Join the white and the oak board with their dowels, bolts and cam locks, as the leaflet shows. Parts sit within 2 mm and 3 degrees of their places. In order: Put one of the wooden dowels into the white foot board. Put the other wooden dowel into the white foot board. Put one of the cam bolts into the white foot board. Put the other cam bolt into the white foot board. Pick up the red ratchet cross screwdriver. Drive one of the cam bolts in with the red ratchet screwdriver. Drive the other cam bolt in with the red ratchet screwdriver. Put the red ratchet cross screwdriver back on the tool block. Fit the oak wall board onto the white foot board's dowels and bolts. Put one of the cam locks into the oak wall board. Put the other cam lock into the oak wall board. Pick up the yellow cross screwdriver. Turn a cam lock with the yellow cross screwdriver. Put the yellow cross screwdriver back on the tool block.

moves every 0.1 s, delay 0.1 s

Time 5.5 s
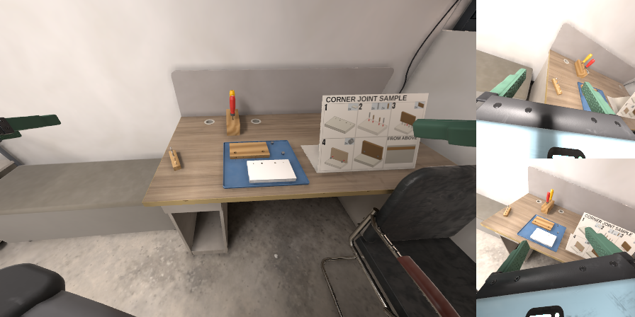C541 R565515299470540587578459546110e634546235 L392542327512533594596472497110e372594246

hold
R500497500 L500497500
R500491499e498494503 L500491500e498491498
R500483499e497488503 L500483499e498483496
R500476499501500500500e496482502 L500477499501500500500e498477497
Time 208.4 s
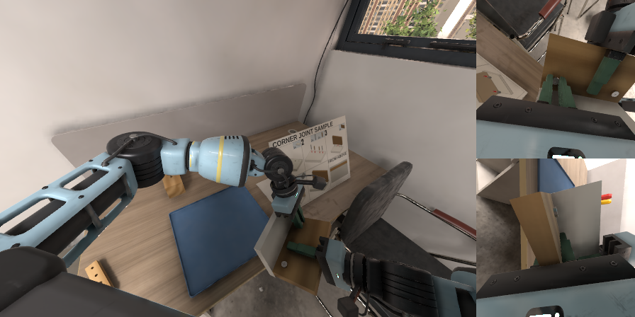C541 R536616295428551547458414528018e637559231 L547614308543586471446499416012e448554315

L501502499
hold
L501502499
L501502499501500500500
hold
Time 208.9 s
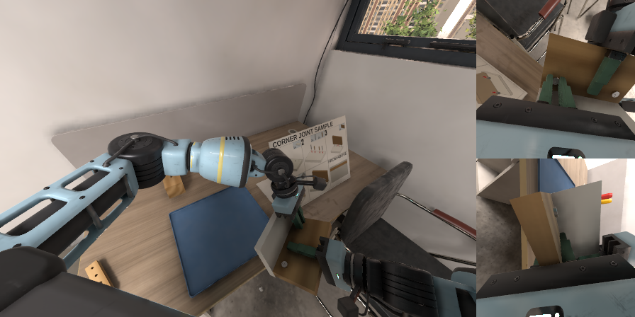C541 R537616295428551547458414529018e637560231 L548615308543585471446499416012e448555315

L501502499
L500502499
hold
R500500500500500500500 L500500500
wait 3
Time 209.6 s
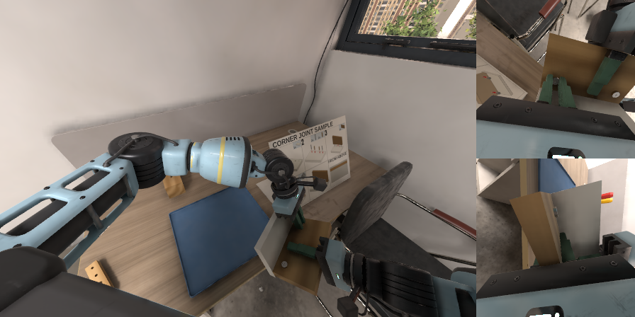C541 R537617295428551547458414529018e637560231 L548615308543586472446499416012e448555315

hold
L500499500500500500510
hold
hold
L497493502
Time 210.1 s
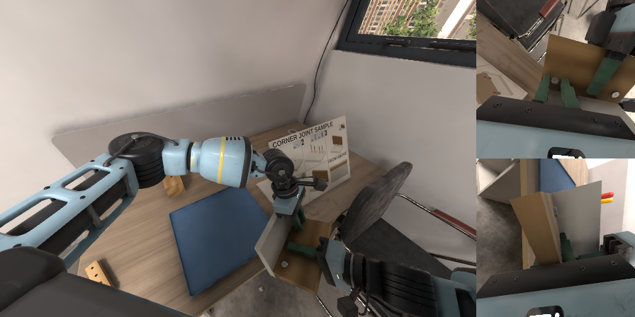C541 R537617295428551547458414530018e637560231 L548615308543586472446499416022e448555315

L492481505
L489470507
L490463507
R494501505500498499500 L484465511503500501500
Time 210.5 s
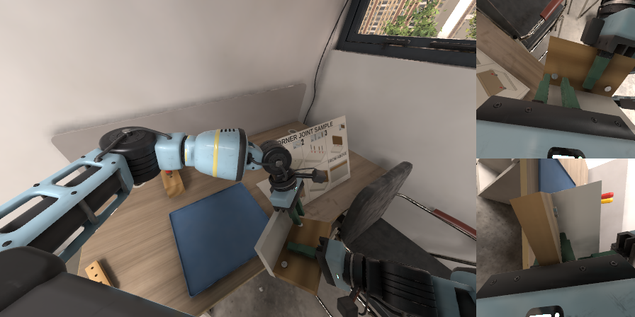C541 R537617295428551547458414530018e637560231 L545607310543586472446499416022e445551315

R484505512500495498500e489501526 L473473518507501503540
R471509522499491497500e479497547 L461484526512501504540
R461513530499488496500e465484566 L452493532515502506540
R458514532499487495500e453471572 L447497534517502507500
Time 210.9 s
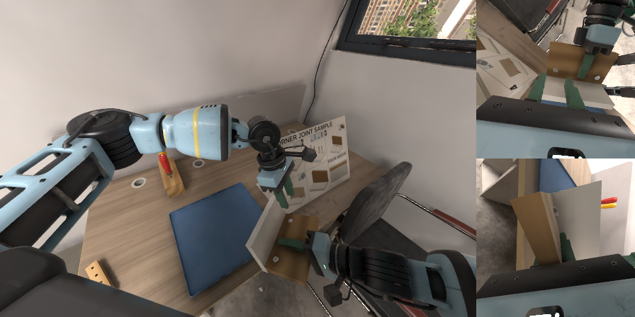C541 R529619300426554541454416527018e631559243 L534595317540590481445507417044e435541316

R461513530499488495500 L447496534517502507500
R472514523499491496500 L447498532516502508500
R485515514500495498500 L448497533516502509500e466486491
R494512506500498500500 L447496534516502509500e468488490
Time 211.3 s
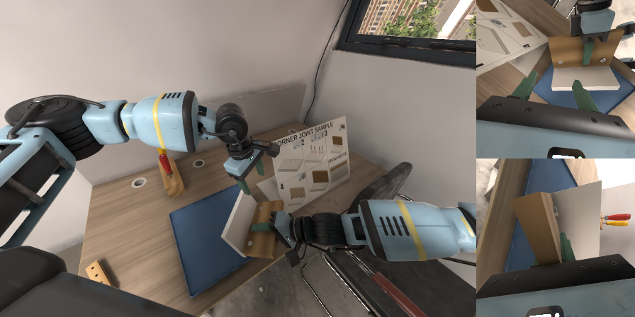C541 R513626313424560526444420520018e609546271 L511595332529596503441521422069e419535314

R499505500 L447495533514503509500e469492489
L446496533511503508500e470494488
L446495533508504508500
L446497531504505508500
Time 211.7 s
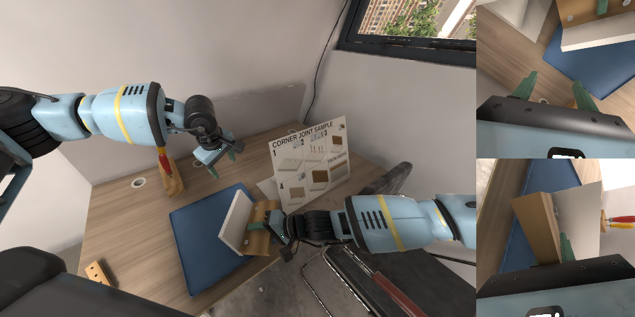C541 R511629314424560525443420519018e605547274 L487592347518596523435529430069e404531308

L447496530501505507500
L447497529497505506500
R500499500 L448497529495506506500
L448497529493507505500e494498496
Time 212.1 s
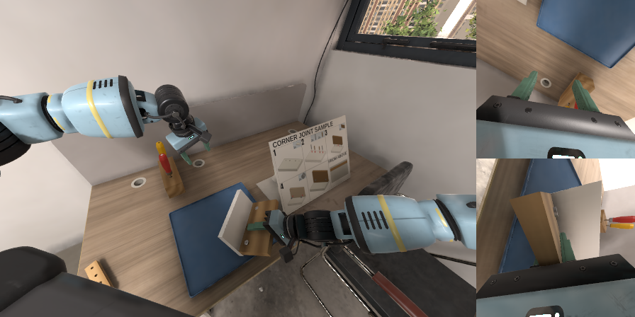C541 R511629314424560525443420519018e605546274 L463591361510597523426523436069e394532303

L447496528492507505500
L447495528492507505500
L448498527492507504500
L452497526493507503500
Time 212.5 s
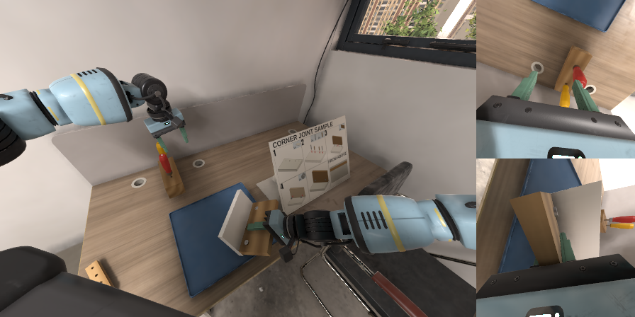C541 R511629314424560525443420519018e605547274 L439590374504599511419510443069e394532303

L457497524494507503500
L466500519495505503500
L481508511497503502500
L492512505
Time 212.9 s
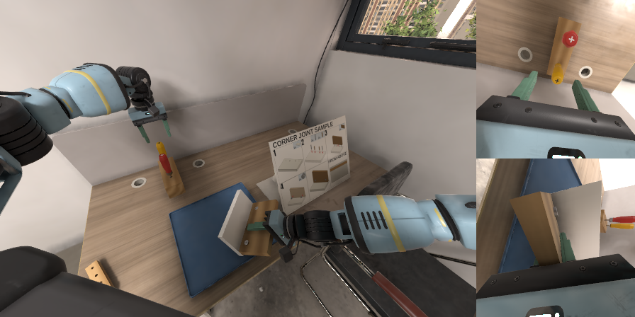C541 R511629314424560525443420519018e605547274 L420589384502600501414502450069e402534308

hold
L500502500500500501500
L500500500
hold
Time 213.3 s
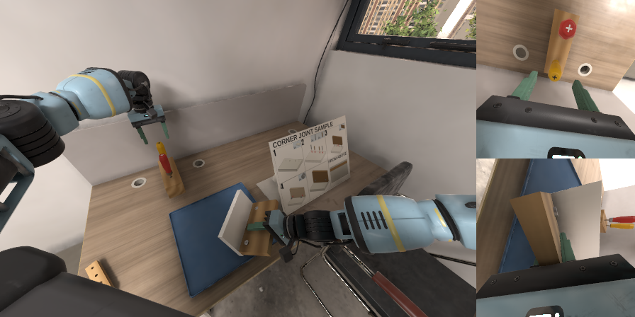C541 R511629314424560525443420519018e605547274 L418592385501600499413500451069e404536309

hold
hold
hold
L500511501500500501500
L500523502500500501476
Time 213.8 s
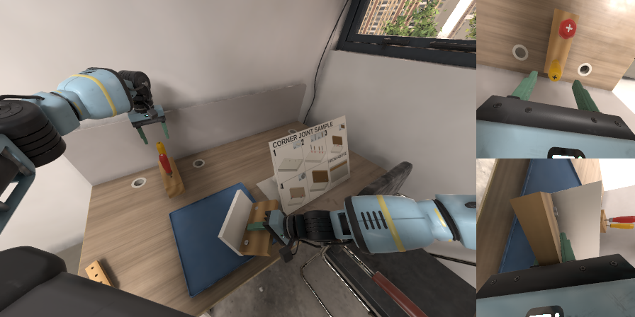C541 R511629314424560525443420519018e605547274 L418592385500600500413500451069e404536309

L500531502
L500532501
L500532500
L500530500
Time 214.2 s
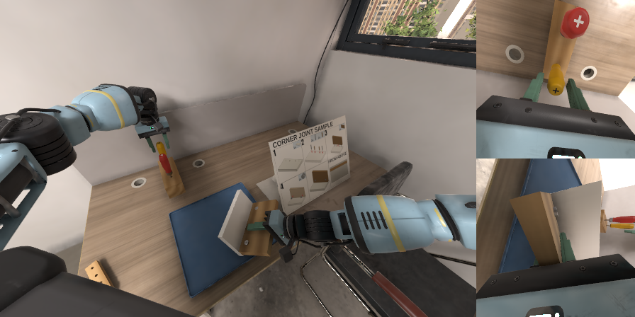C541 R511629314424560525443420519018e605547274 L418606386499600499413499451045e405542310

L500524500
L500517500
L500511500
L500509499
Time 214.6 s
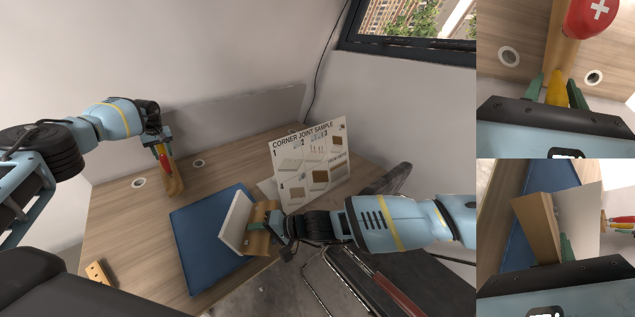C541 R511629314424560525443420519018e605547274 L418616386499600499413499451045e407547310

L500505500
hold
hold
L500502499500500501460
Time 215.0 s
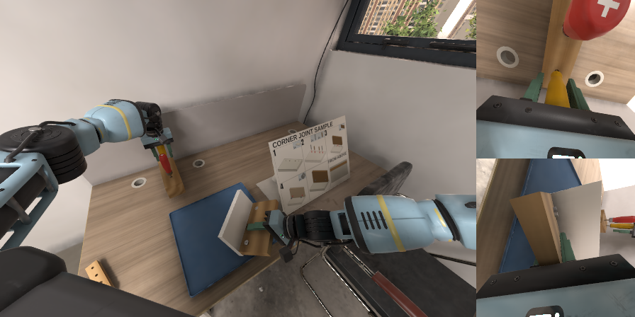C541 R511629314424560525443420519018e605547274 L418617386499600499413499451045e407548311

L500502499500500501460
L500502500500500500460
hold
hold
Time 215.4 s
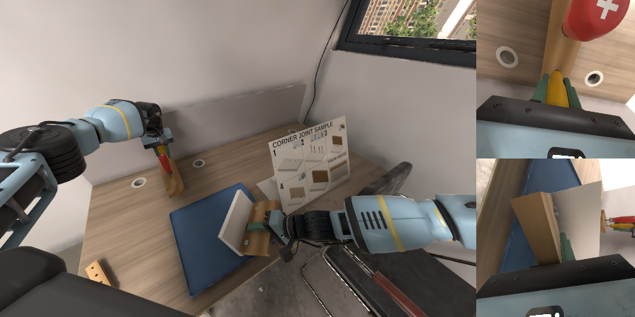C541 R511629314424560525443420519018e605547274 L418617386499600499413499451027e407548311

hold
R500506500 L500489500
R500512500 L500474500
R500512500 L501461500501499500500
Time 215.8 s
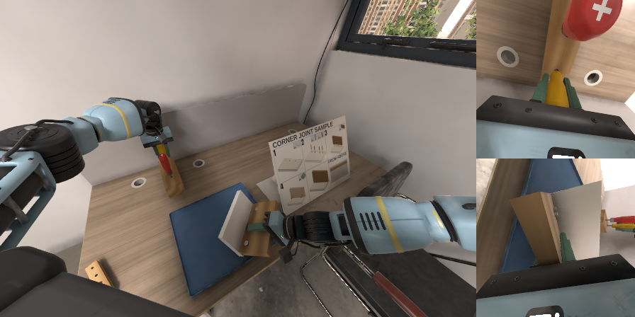C541 R511631314424560525443420519018e605548274 L418614385499600500413499451027e407547310

R501509500500500500500 L503458499502497500500
R502510499 L508463497506492499500e481476490
R501513499 L515472495511486498500
R501514499 L520477492514480497500
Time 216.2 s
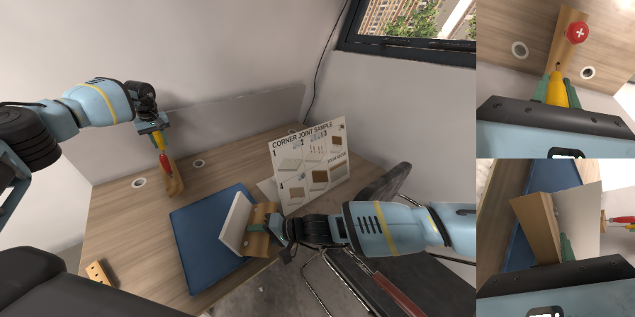C541 R511633315422557526445418517018e605552274 L421597385499600507418503443027e401538308

L526481490516475494500
L531485487515471490500
L539489480507467484500
L547492475497463479500
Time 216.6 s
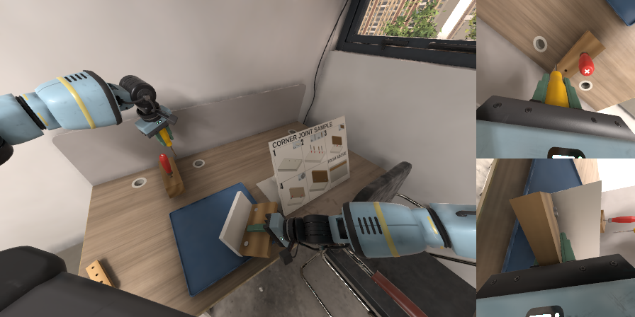C541 R511633315422557526446418517018e606552274 L433589379502596528448525419027e389533301

L548496473487464477500e504497503
L547499472481466478500
L546499471477467480500
L546498472475468482500
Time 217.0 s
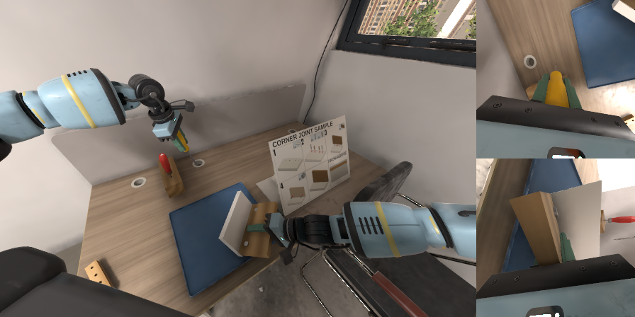C541 R511632315422556526446417517018e606552273 L454587366521597515505514401027e389532301

L546499471473468484500
L546499472472469486500e513502508
L547502471470467489500
L548506472470466491500
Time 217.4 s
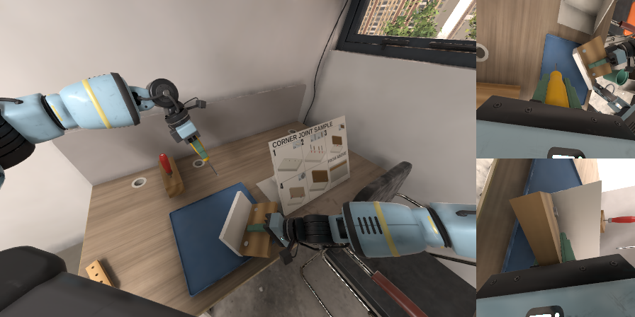C541 R511633315422557526446418517018e606553274 L474587354541591492550470418027e394534305

L545516474472467494500
L541521477476469496500
L532525483483478497500
L521527491491488498500
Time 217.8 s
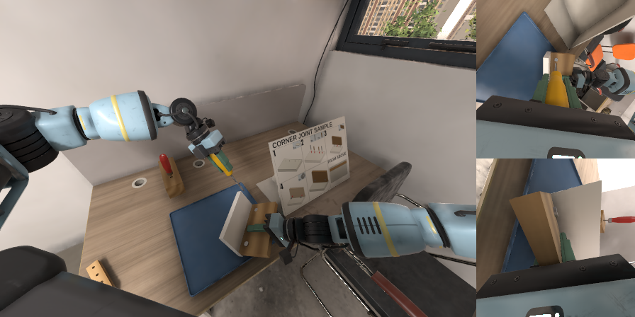C541 R511633315422556526446417517018e605553274 L493594342555582481574442466027e400538308

L513527496496495499500e509509505
L508524498
L504514500
hold
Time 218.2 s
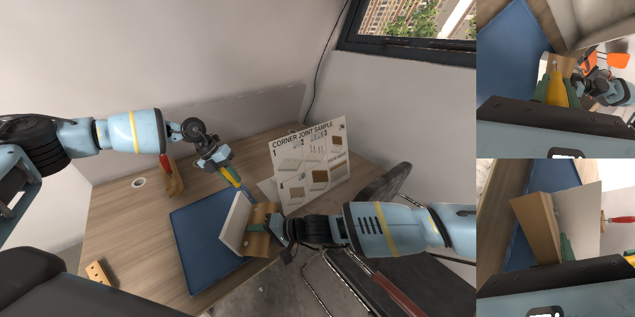C541 R511632315422556526446417517018e606552274 L499604339557580480576440475027e403542310

hold
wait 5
L500501502
L500501503
hold
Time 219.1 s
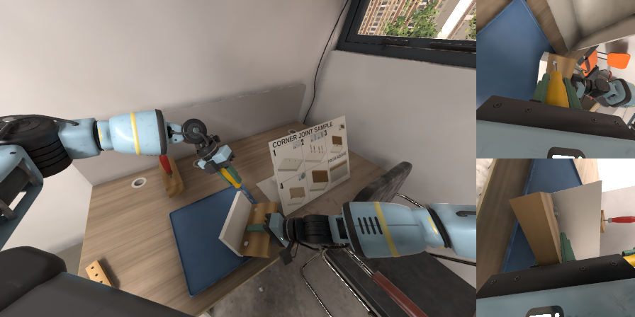C541 R511633315422557526446417517018e606552273 L499604340557580481576440475027e404543310

hold
hold
R502512499
R502510499
R502509499
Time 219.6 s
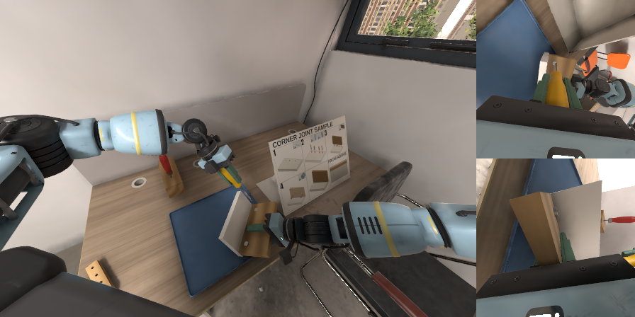C541 R511633315422557526446418517018e606552273 L499604340557580480576440475027e404543310

hold
hold
hold
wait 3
L502505495499499501500
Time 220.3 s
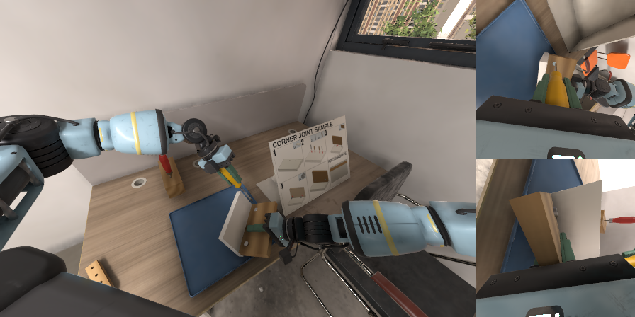C541 R511632315422557525445418517018e605551274 L499604340557580480576440475027e404543310

L504509491499498502500
L505510491500499502500
L505508493
L504508496500499501500
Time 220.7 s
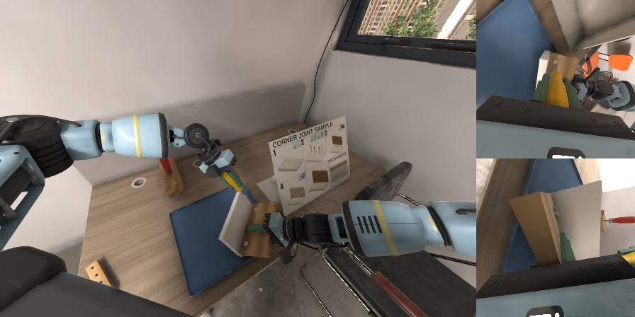C541 R511632315422557525445418517018e605551274 L500607337556581481577441476027e405543310

L504507498
L504506499
L503505500
L502503500
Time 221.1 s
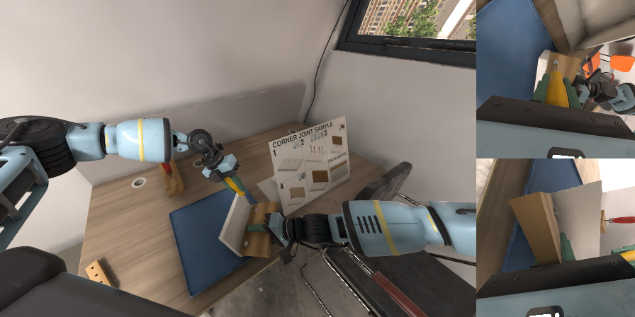C541 R511632315422557525445418517018e605551274 L502610335555581481578442477027e406544311

hold
hold
hold
hold
hold
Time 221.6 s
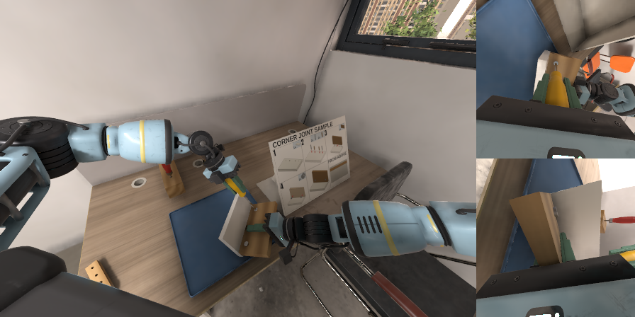C541 R511632315422557525445418517018e605551274 L503611335555581482578442477027e406544311

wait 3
R500509499 L502503499
R499509499 L503505498
R498509500 L505507498
R497509500 L506510498501504500500
L506510498512519496500
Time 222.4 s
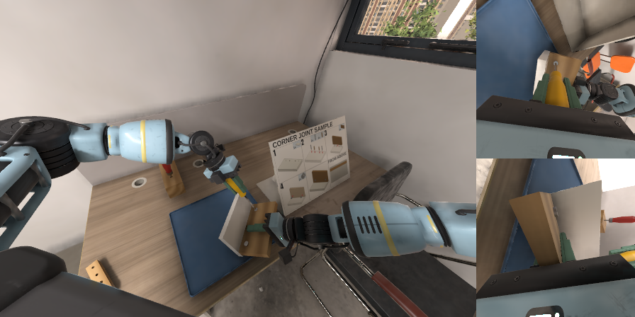C541 R511633315422557526446418518018e605552274 L503611335555582482578442476027e407544311

L505511498523535492500
L505511498528542491500
L505511498528543491500e502511500
L505511498528543491500
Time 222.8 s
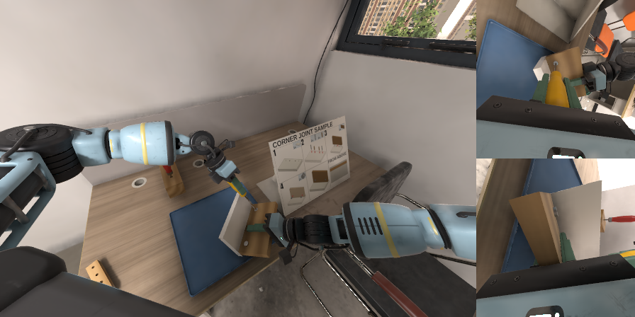C541 R511633315422557526446418518018e606553273 L503611335555582482546453425027e407548311

L505511498529544491500
L505511498529544491500
L504511498529544491500
L504511498529543491500
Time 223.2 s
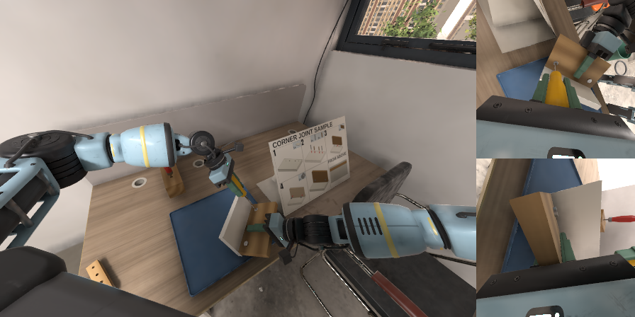C541 R511633315422557526446418518018e606553273 L503611336554582482482491402027e406551311

L505511498529543491500e502509500
L505511498529544492500
L505511498529544492500
L504511498529544491500
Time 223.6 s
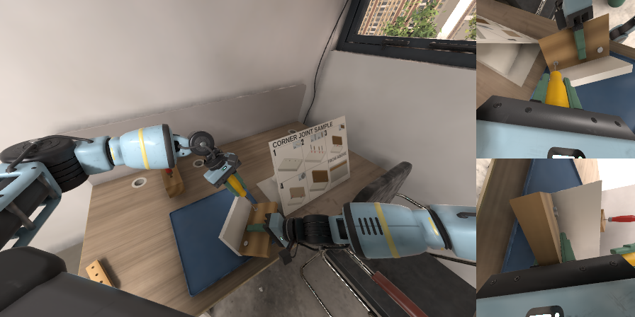C541 R511633315422557526446418518018e606553273 L503611335555582483429535439027e405554310

L504511498527541492500
L504511498519529494500
L504511498511516497500
L505511498507511498500
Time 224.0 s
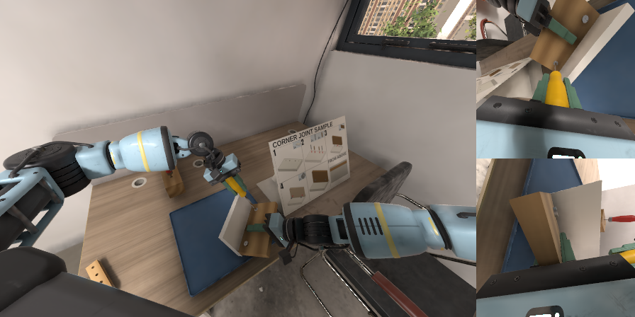C541 R511633315422557526446418518018e606553273 L503611335556581483417556495027e405558309

L505511498506510499500e505502502
L505511498506510499500
L505511498506509499500
L504511498504506499500
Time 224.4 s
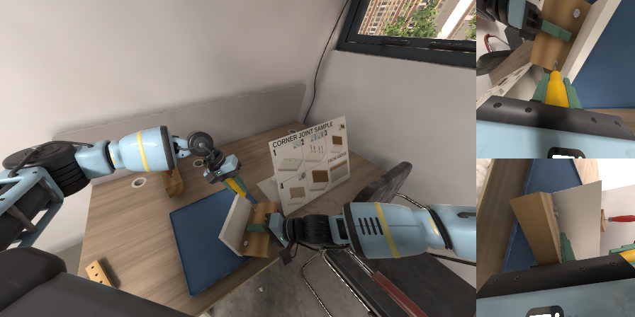C541 R511632315422557526446418518018e606553273 L503611335555582483419557513027e405557309

hold
hold
L505510498500501501500
hold
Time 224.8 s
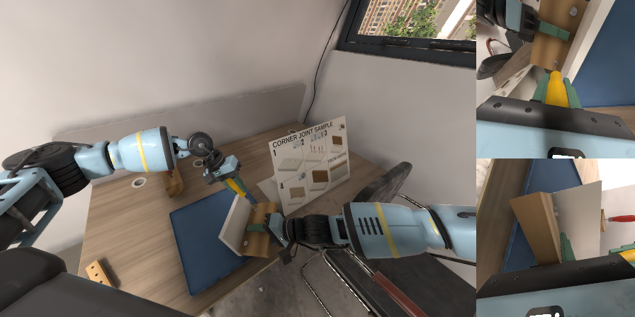C541 R511632315422557526446418518018e606553273 L503611335556581484420558516027e404558309

hold
L504511498502504500500
L504511498504507499500
L504511499505509499500
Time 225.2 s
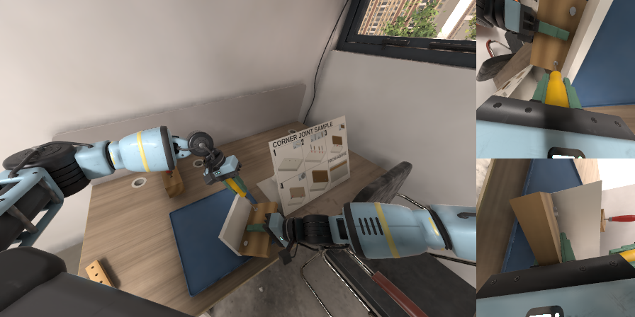C541 R511632315422557527446418518018e606553273 L503611335555582484421558520027e405558309

L505511498505509499500
hold
L504510498502503500500
hold
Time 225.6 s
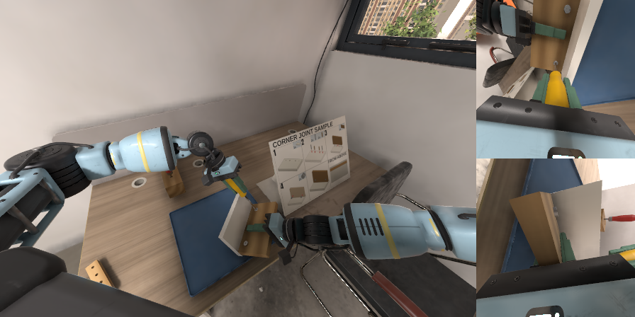C541 R511632315422557527446418518018e607554273 L503611335556582484423558528027e405558309

hold
L505510498499500501500
L504510498497497501500
R499509499 L503508499
R500509499 L501506499
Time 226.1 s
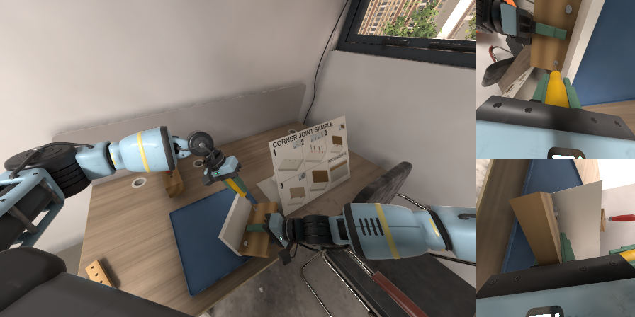C541 R511632315422557527446418518018e607554273 L503611335556582484423558526027e405558309

R501509498 L500503499
R502509498 L498501500
L498500500499500501500
hold
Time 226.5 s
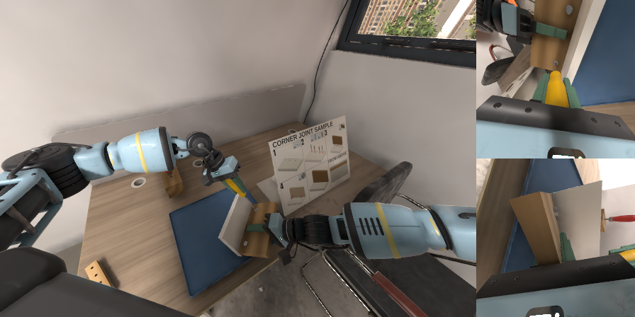C541 R510632315422557526446418518018e606553273 L503610335556581484423558525027e404558308

hold
hold
L493491502499500501500
R502509498 L486482502497497502500
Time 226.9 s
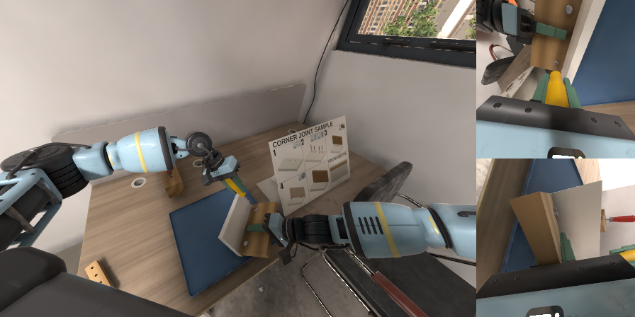C541 R510632315422557526445418518018e606552273 L503610335556581484423558525027e404558308

L487481498489486504500
L491486492481474506500e489487496
L494489488476465507500e489486496
L494490486473459508500e488487495
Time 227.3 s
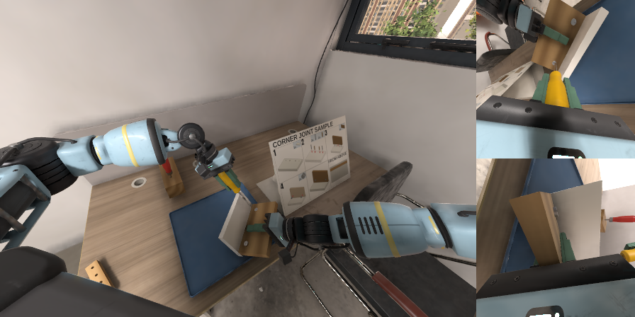C541 R511632315422557526445418518018e606552273 L498603333555582482417555499027e399554307

L493491484471458508500e489488495
L494491485471458508500
L494494485471458509500
L494495484471458509500
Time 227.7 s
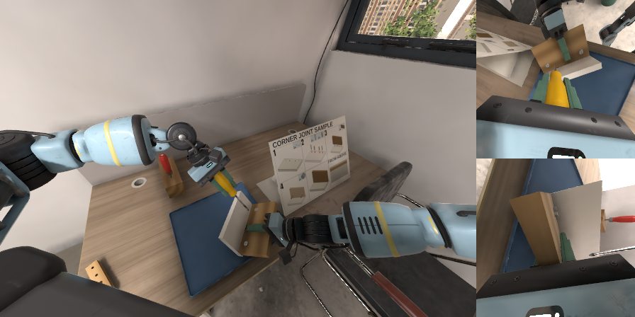C541 R511633315422557526445418518018e606552273 L495599327555581482435529430027e394548305

L493497484471458509500
L493499484471458509500e491490494
L494501484471458509500e491490494
L494504484471457509500e492492494
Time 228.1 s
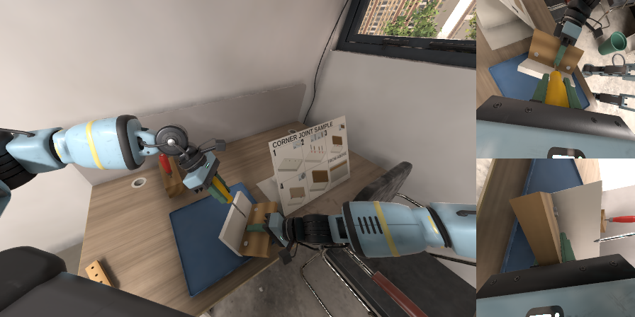C541 R511633315422557526445418518018e606552273 L492597319555581482490485402027e390544302

L493507484471457509500e490494493
L493507483471458509500
L493507484472459509500
L495507485474463509500
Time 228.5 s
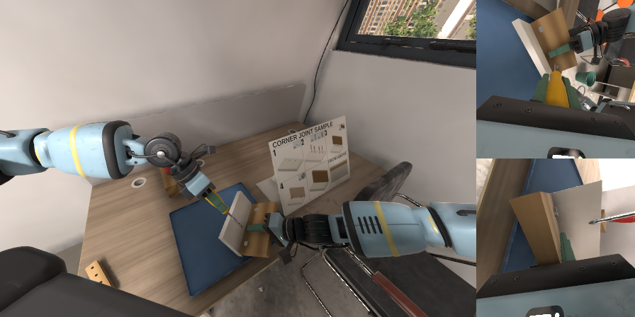C541 R511632315422557526445418518018e606552273 L489599312556581482552449431027e386541299

L499509489481474506500
L503510493490485503500
L503508497496494502500
hold
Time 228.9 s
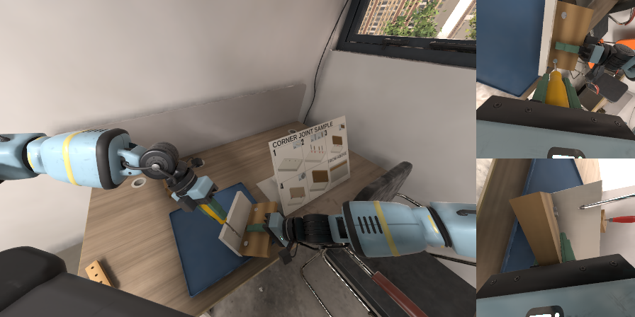C541 R511632315422558526445418518018e606552273 L488603306555581482577442474027e385541298

L500500501500500500500
hold
hold
hold
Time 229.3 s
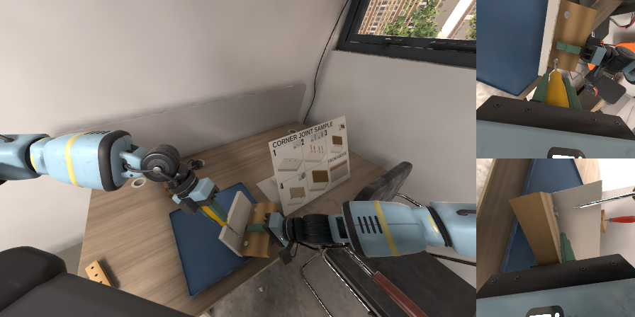C541 R511632315422558526445418517018e606552274 L489604306555581482578442476027e385541298

hold
L505507499
L508512498e510500507
L508511498499500500500e508501506
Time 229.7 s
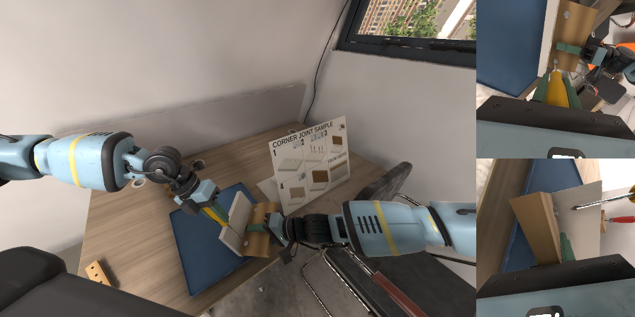C541 R511632315422558525445418517018e605551274 L490606306555581481578442475027e386542299

L505508499e506502504
L504507499e504503503
L504506500
L504505500
